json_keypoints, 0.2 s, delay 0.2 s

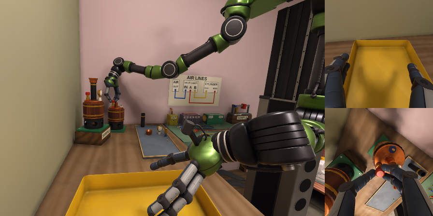R 690 -517 210, -5 -2 -100, -76 -64 5, 11, tips 0 -14 145, 12 14 146, -12 14 147. L 565 267 150, 81 -12 -58, -16 -99 -3, 126, tips 0 75 145, 12 -74 147, -12 -74 147. Base. Camera 640 551 361, -25 -95 -18, -97 25 6
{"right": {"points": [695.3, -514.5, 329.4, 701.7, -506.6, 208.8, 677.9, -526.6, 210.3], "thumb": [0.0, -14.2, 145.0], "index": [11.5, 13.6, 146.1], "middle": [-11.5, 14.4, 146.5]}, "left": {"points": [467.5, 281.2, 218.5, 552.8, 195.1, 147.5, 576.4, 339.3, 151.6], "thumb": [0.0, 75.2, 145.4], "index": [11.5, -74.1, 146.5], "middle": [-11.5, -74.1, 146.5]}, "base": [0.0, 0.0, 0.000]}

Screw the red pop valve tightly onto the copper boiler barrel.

{"right": {"points": [693.5, -518.2, 325.6, 699.8, -517.8, 205.4, 679.9, -516.4, 206.0], "thumb": [0.0, -8.8, 143.0], "index": [11.5, 9.5, 144.1], "middle": [-11.5, 8.7, 144.4]}, "left": {"points": [467.5, 281.3, 218.6, 552.8, 195.2, 147.6, 576.5, 339.3, 151.6]}, "base": [0.2, -0.1, 0.000]}
